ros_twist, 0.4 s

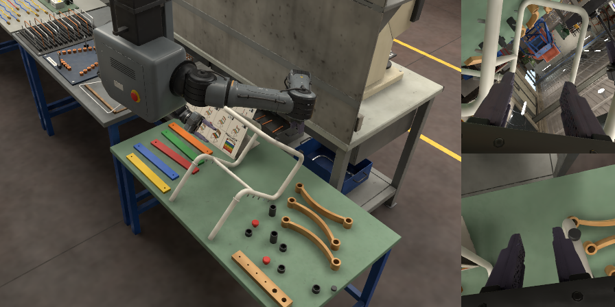R 534 -344 303, 25 -3 -97, -15 -99 0, 36. L 327 -12 197, 4 -98 -18, 67 -11 73, 56. Base. Camera -913 -1208 1593, 57 49 -66, 67 -74 3

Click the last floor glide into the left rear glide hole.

right_twist: {linear: {x: -0.050, y: -0.262, z: 0.026}, angular: {x: -0.27, y: -0.21, z: -0.36}}
right_gripper: {position: 0.036}
left_twist: {linear: {x: 0.000, y: 0.000, z: 0.000}, angular: {x: 0.00, y: 0.00, z: 0.00}}
left_gripper: {position: 0.056}
cmd_vel: {linear: {x: 0.000, y: 0.000}, angular: {z: 0.000}}
